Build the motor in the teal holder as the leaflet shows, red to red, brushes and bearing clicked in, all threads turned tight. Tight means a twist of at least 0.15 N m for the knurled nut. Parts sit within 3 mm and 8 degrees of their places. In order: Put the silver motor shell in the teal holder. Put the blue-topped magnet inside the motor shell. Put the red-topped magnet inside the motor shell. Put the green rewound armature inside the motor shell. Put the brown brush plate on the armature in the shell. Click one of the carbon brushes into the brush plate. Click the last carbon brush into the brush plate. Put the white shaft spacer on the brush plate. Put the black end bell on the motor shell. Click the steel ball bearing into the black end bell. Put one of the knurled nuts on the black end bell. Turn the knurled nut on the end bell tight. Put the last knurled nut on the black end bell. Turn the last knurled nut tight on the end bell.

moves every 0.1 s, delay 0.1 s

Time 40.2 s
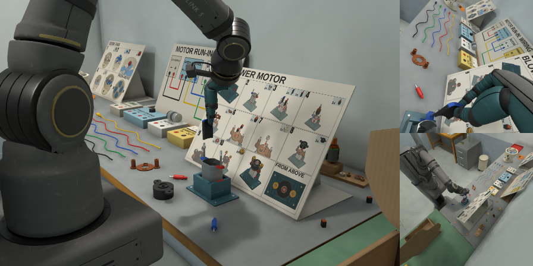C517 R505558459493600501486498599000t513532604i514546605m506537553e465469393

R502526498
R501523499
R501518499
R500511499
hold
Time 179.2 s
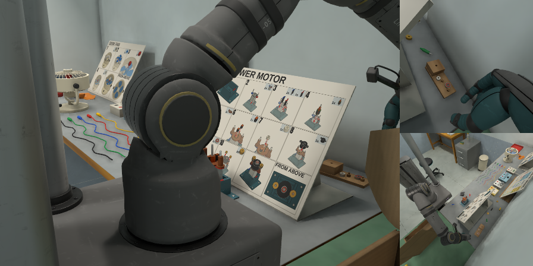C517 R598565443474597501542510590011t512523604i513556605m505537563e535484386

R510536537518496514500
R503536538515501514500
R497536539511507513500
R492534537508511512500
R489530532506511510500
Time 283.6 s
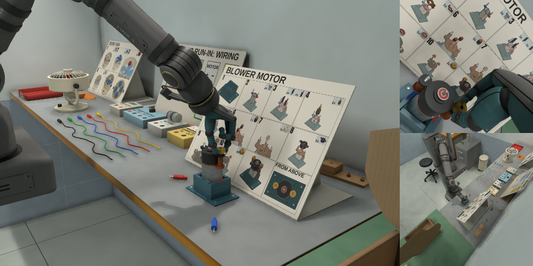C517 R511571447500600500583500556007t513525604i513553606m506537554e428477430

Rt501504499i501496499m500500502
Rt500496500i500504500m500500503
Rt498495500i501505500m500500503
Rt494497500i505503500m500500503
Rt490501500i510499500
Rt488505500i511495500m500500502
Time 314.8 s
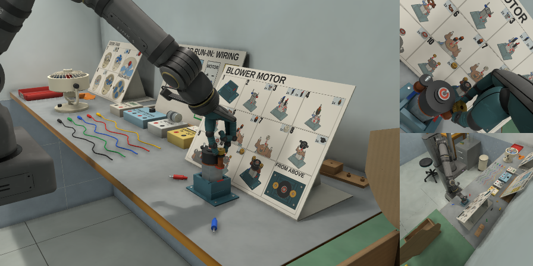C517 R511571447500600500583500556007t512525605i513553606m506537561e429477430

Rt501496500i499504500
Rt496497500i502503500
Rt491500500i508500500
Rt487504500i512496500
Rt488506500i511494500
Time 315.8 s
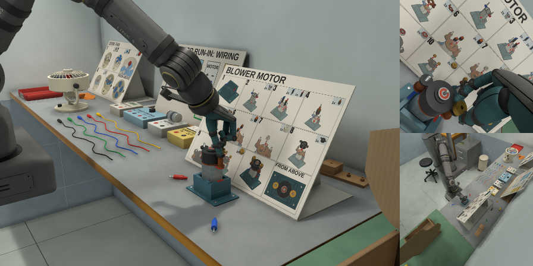C517 R511571447500600500583500556000t502531605i524548605m506537561e429477430

Rt508505499i496494497
Rt508505498i496494497
Rt509506498i495494497
Ri495493497
Rt509508497i495492497
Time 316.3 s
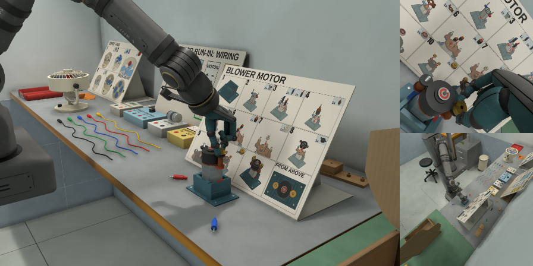C517 R511571447500600500583500557004t506527605i519551606m506537561e429477430

Rt509509497i496492497
hold
Rt504500500i498500500
Rt502497500i499503500
Rt502495500i499504500
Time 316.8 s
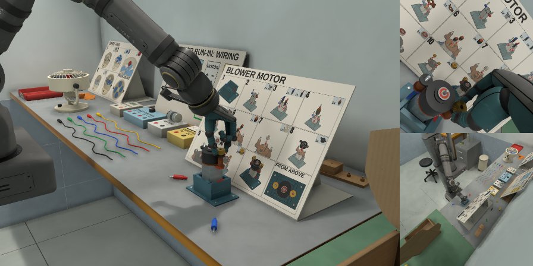C517 R511571447500600500583500556008t513525605i513554606m506537561e429477430

Rt499496500i501503500
Rt493499500i506501500
Rt488503500i511498500
Rt487506500i512495500
Rt492507500i507494500
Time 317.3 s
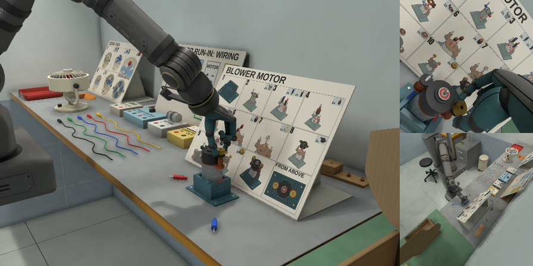C517 R511571447500600500583500556011t505523605i521556606m506537561e429477430

Rt500508499i501492499
Rt506510499i495490498
Rt508510498i494490497
Rt508505499i496493498
Ri496494498
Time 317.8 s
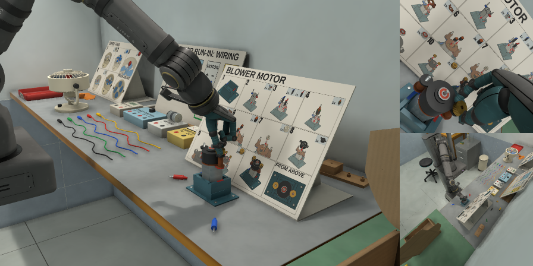C517 R511571447500600500583500556000t502531604i523549605m506537561e429477430

Rt509505499i496494498
Ri495494497
Rt509506498i495493497
Rt509507498i495493497
Rt509508497i495492497
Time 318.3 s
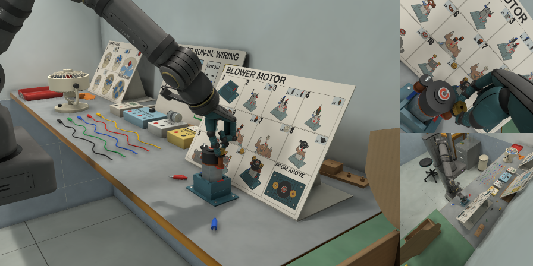C517 R511571447500600500583500557005t507527605i518552606m506537561e429477430

Rt508509497
R500500500
Rt502498500i499502500
Rt501495500i499505500
hold
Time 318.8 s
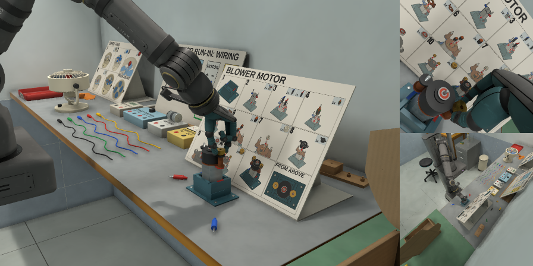C517 R511572447500600500583500556009t513524605i513554606m506537561e429477429

Rt496497500i504502500
Rt490501500i510499500
Rt486505500i512495500
Rt489507500i509494500
Rt497508499i503493499
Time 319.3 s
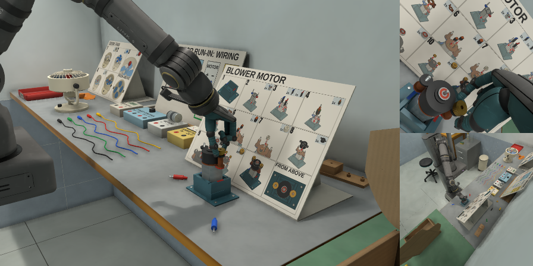C517 R511571447500600500583500556010t502523605i523555606m506537561e429477430

Rt504510499i497491498
Rt508510499i495490498
Rt509506500i496493499
Ri496494498
Rt509505499
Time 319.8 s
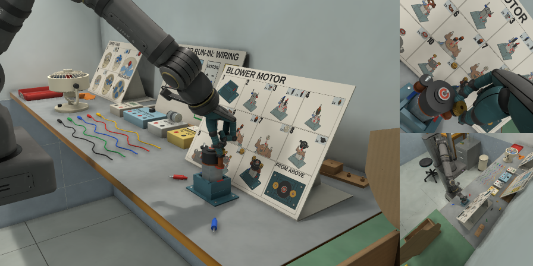C517 R511571447500600500583500556000t503530605i523549606m506537561e429477430

Ri495494497
Rt509506498i495493497
Rt509507497i495493497
Rt509508497i495492497
Rt508509497
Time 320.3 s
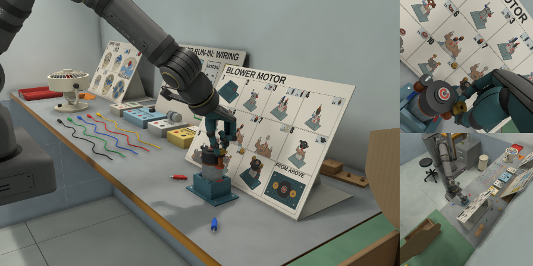C517 R511571447500600500583500557006t508526605i517552606m506537561e429477430

Rt507510497
Rt504500500i499501500
Rt502497500i499504500
Rt502495500i499505500
Rt498496500i501503500
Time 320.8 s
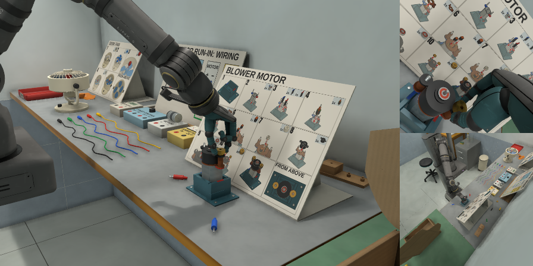C517 R511572447500600500583500556010t513524605i513556606m506537561e429477429

Rt492499500i507500500
Rt487503500i511496500
Rt488506500i512494500
Rt493507499i506494499
Rt501509499i499492498
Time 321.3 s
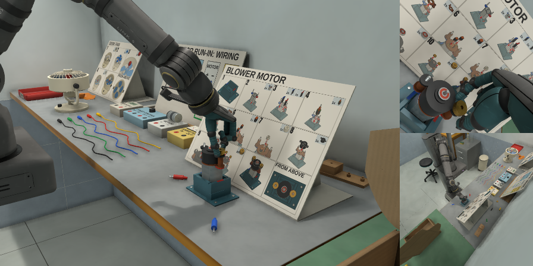C517 R511571447500600500583500556008t500524605i525553606m506537561e429477430

Rt507511499i495490498
Rt508510499i495491498
Rt508506500i496494499
Rt508505499i496494498
Rt509505499
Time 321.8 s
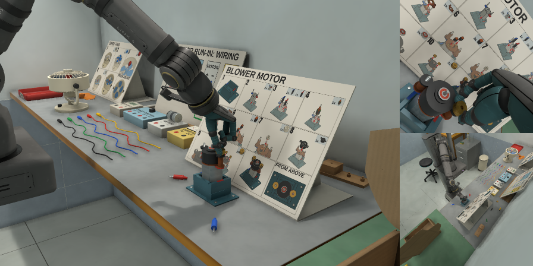C517 R511571447500600500583500556001t502530605i522549606m506537561e429477430

Rt509506498i495494497
Rt510507498i495493497
Ri495493497
Rt509509497i496492497
hold
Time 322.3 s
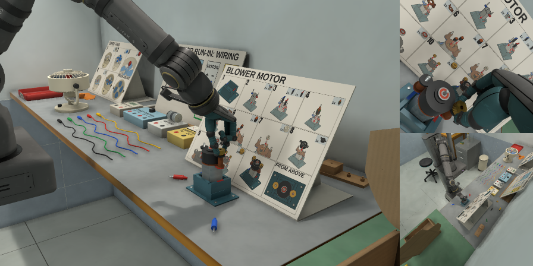C517 R511571447500600500583500556006t509526605i516553606m506537561e429477430

hold
Rt502498500i498502500
Rt502495500i499505500
Rt500495500
Rt495498500i505502500
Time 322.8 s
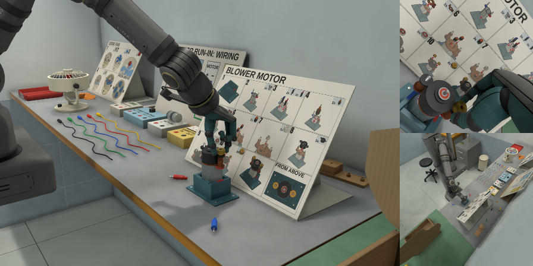C517 R511572447500600500583500556011t514523605i513556606m506537561e429477429

Rt489502500i510498500
Rt487505500i512495500
Rt491507499i508493499
Rt498508499i502493499
Rt505510499i497491498
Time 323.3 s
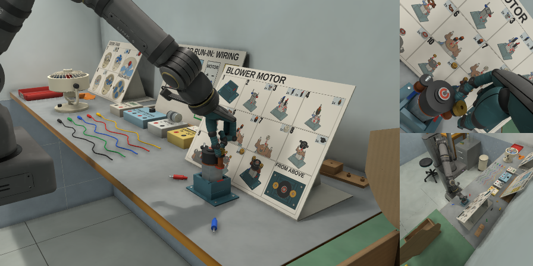C517 R511571447500600500583500556005t500526605i525552605m506537561e429477430

Rt508510499i495490498
Rt508506500i495493499
Ri496494498
Rt508506499i495494497
Rt509506498
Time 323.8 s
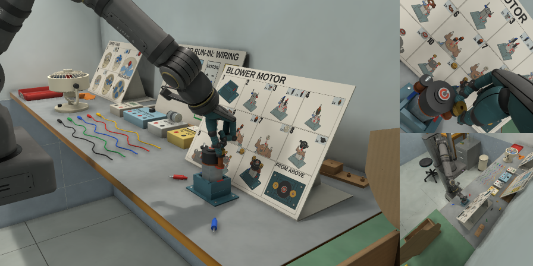C517 R511571447500600500583500556001t503529605i522549606m506537561e429477430

Rt510506498i495494497
Ri495493497
Rt509508497i495492497
Rt509509497
hold
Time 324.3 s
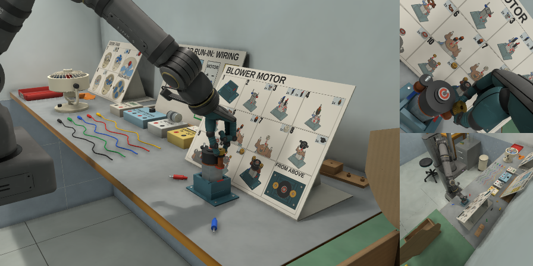C517 R511572447500600500583500556006t509526605i515553606m506537561e429477430

Rt504499500i499501500
Rt502496500i499504500
Rt501496500i499504500
R500500500t497497500i502503500
Rt491500500i508500500
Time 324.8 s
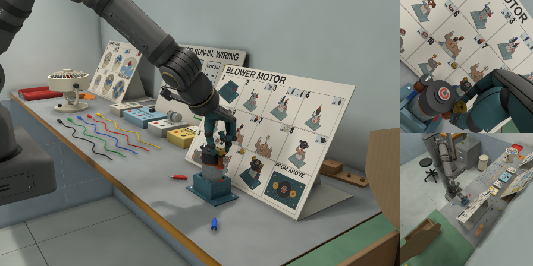C517 R511572447500600500583500556012t514522605i513557606m506537561e429477430

Rt487504500i512496500
Rt488506500i511494500
Rt495507499i505493499
Rt503509499i498491498
Rt508511499i495490498
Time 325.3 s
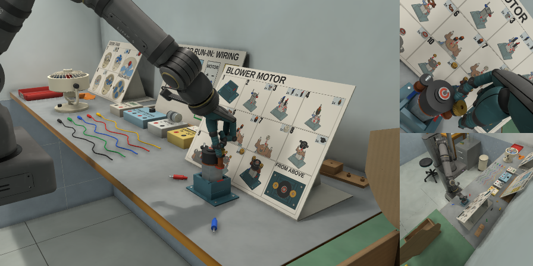C517 R511572447500600500583500556003t500528605i526551605m506537561e429477429

Rt509506500i495493499
hold
Ri495494498
Rt508506498i495493497
Rt509506498i495493497
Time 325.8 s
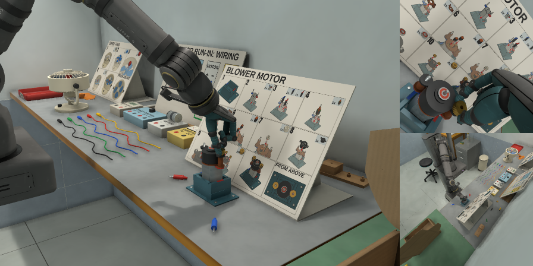C517 R511571447500600500583500556002t504529605i521550606m506537561e429477430

Rt509507498i495493497
Rt509508498i495492497
Rt509509497
hold
Rt504500499i498500499
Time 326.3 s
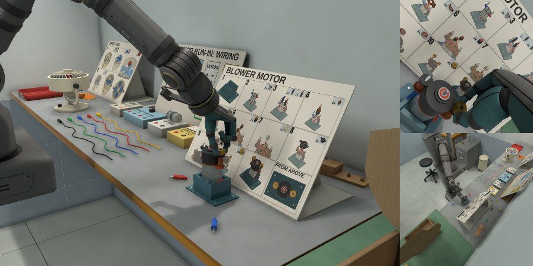C517 R511572447500600500583500556007t510526605i514553606m506537561e429477429

Rt503497500i499503500
Rt503495500i499504500
Rt500496500i501503500
Rt493499500i506501500
Rt488503500i511497500
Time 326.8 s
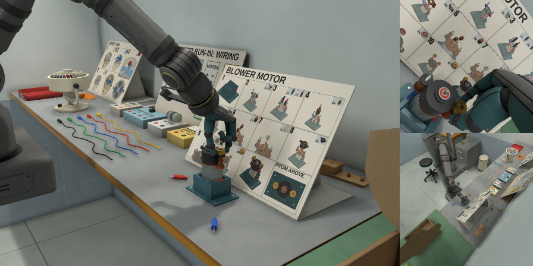C517 R511572447500600500583500556013t513521605i513557606m506537561e429477429

Rt487506500i512494500
Rt492507499i507494499
Rt500508499i501492498
Rt506510499i496491498
Rt508510499i495490498
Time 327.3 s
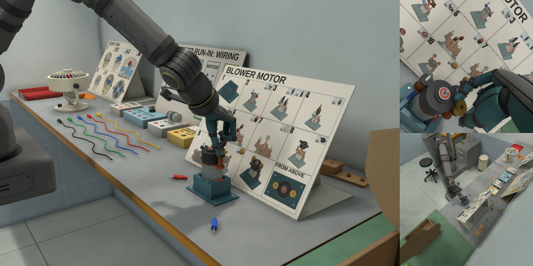C517 R511572447500600500583500556001t501529604i525549605m506537561e429477429

Rt507505500i495494499
Rt508505499
Rt508505499i495494497
Rt508506498i495494497
Rt509506498i495493497
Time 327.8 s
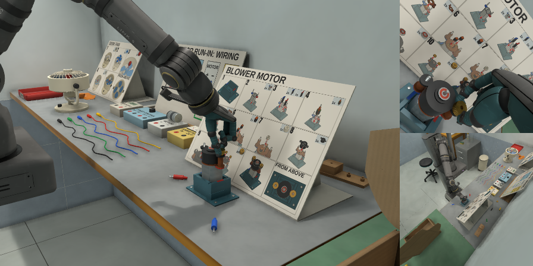C517 R511571447500600500583500557003t504528605i521550606m506537561e429477430

Rt509507497i495493497
Rt509508497i496492497
Rt508509497
hold
Rt503499500i499501500
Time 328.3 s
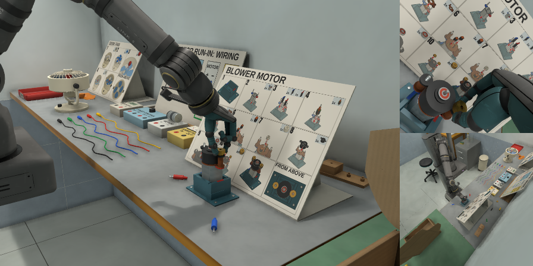C517 R511572447500600500583500556007t512526605i514553606m506537561e429477429

Rt502496500i499504500
Rt501496500i499504500
Rt495497500i503503500
Rt489500500i509499500
Rt486504500i512495500
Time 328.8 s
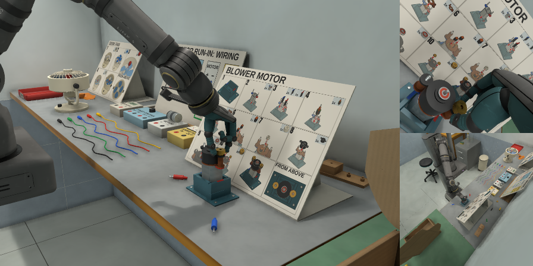C517 R511572447500600500583500556013t511521605i515557606m506537561e429477429

Rt490507500i510493500
Rt497508500i503493499
Rt504510499i497491498
Rt508510499i494490498
Rt508506499i495493498
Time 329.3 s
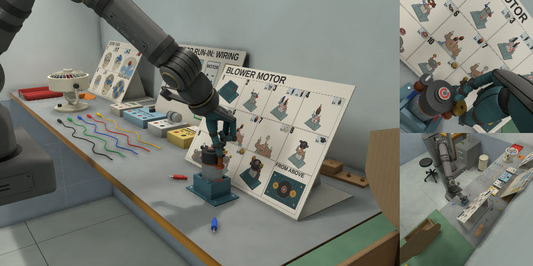C517 R511572447500600500583500556000t502530605i524549605m506537561e429477429

hold
Rt508505499i496494497
Rt509505499i496494497
Rt509506498i495494497
Rt509507497i495493497
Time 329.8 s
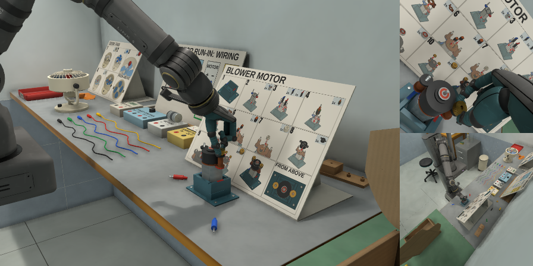C517 R511572447500600500583500556003t505528605i520551606m506537561e429477429

Rt509508497i495492497
Rt508509497
Rt507509497
Rt503499500i499501500
Rt502496500i499503500
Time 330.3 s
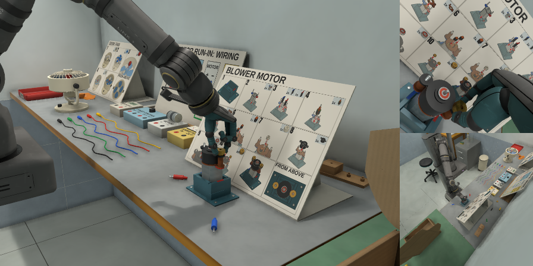C517 R511572447500600500583500556007t513526605i513553606m506537561e429477429

Rt501496500i499504500
Rt498497500i502503500
Rt492499500i507501500
Rt487503500i511497500
Rt487506500i511494500
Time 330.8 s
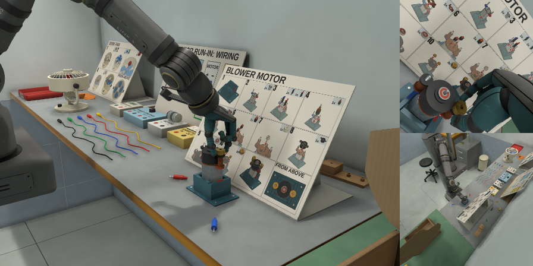C517 R511572447500600500583500556013t509521605i517557606m506537561e429477429

Rt493507500i506493500
Rt501509500i499492499
Rt507511499i495490498
Rt508510498i495491497
Rt508505499i496494498
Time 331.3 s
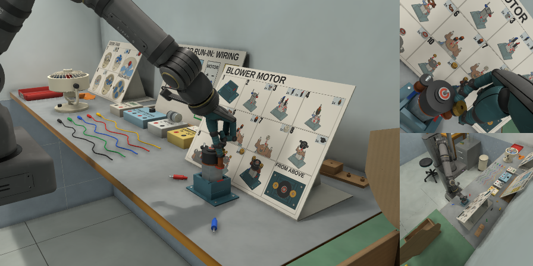C517 R511572447500600500583500556000t502531605i523549606m506537561e429477429

Rt509504499
Ri496494497
R500500500t509506498i495494497
Rt509506498i494493497
Rt510507497
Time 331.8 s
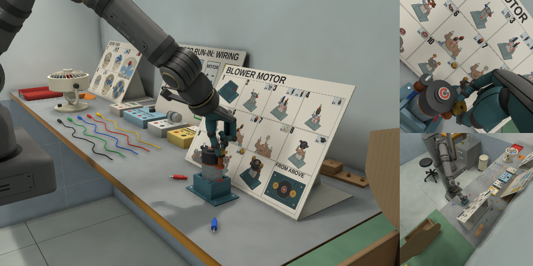C517 R511572447500600500583500556004t506528605i519551606m506537561e429477429

Ri496492497
Rt508509497
hold
Rt503498500i499502500
Rt502495500i499505500
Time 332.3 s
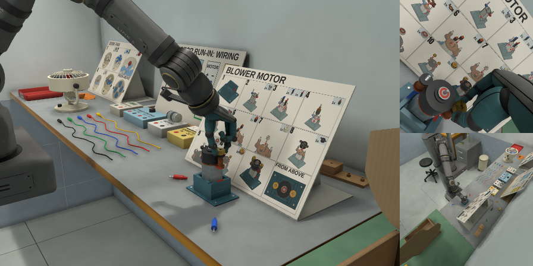C517 R511572447500600500583500556007t513526604i513553606m506537561e429477429

Rt500495500
Rt494498500i505502500
Rt488502500i510498500
Rt486505500i512495500
Rt491507500i509493500
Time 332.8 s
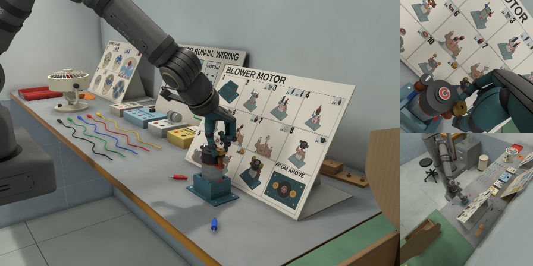C517 R511572447500600500583500556012t506522605i520556606m506537561e429477429

Rt498508500i502493499
Rt505510499i496491498
Rt508510499i494490498
Rt508506499i495493498
Ri496494498
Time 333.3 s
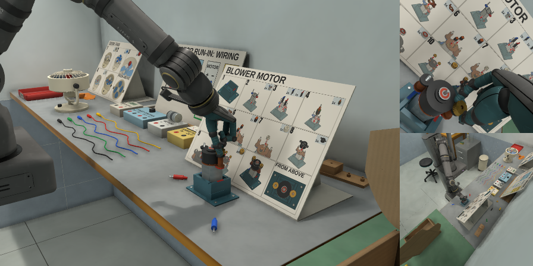C517 R511572447500600500583500556000t502531605i523549606m506537561e429477429

Rt509505499i496494497
Ri496494497
Rt509506498i495493497
Rt509507497i495493497
Rt509508497i495492497
